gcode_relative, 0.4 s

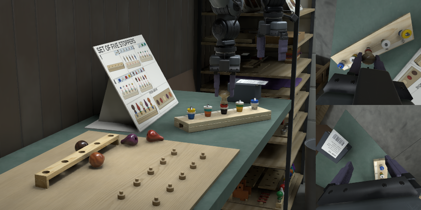R 360 -330 201, 0 0 -100, -96 27 0, 94. L 379 -71 104, 0 0 -100, 85 52 0, 38. Base. Camera -518 1230 439, 66 -72 -23, -74 -67 -1

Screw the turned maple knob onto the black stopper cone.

T2 G91 G1 X-0.8 Y-1.0 Z-0.1 A0.0 B-0.1 C-44.9 S0.0
